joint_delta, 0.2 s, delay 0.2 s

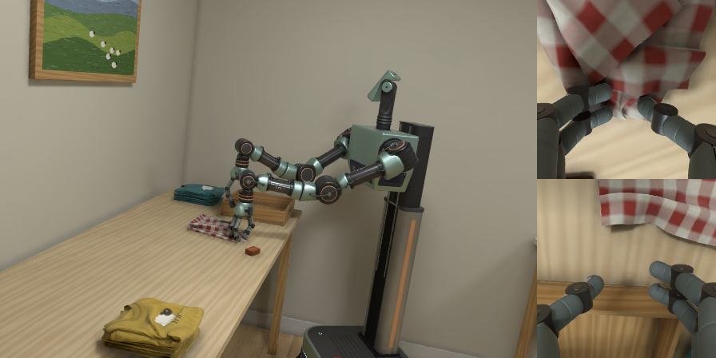R joints 51 -13 64 -9 -114 24, 634 -132 108, 1 -1 -100, 95 -31 2, 41, tips 0 -30 145, 12 29 147, -12 28 147. L joints 53 -12 43 -7 -96 39, 656 123 16, 1 0 -100, -86 -51 -1, 22, tips 0 19 143, 12 -21 145, -12 -20 145. Torso joints 661. Base. Camera 1087 2003 646, -26 -95 -19, -96 24 12

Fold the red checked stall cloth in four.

R500500501500499500501i500500500m500500500 L497500498499505500478t500490498i500512498m500511499 B500500500
